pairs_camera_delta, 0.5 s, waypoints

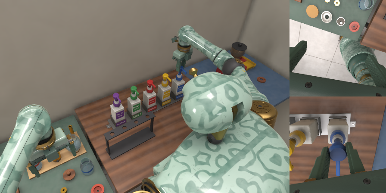R 199 -160 1253, -2 71 71, 72 -48 50, 30. L -285 210 722, -1 71 71, 79 -42 44, 110. Base. Camera 993, 2 -71 -71

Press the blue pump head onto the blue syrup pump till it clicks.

R: position x=+0 y=+17 z=+17 rotation rx=+0.0 ry=+0.0 rz=+0.1 grip=-8 | L: position x=+0 y=+0 z=+0
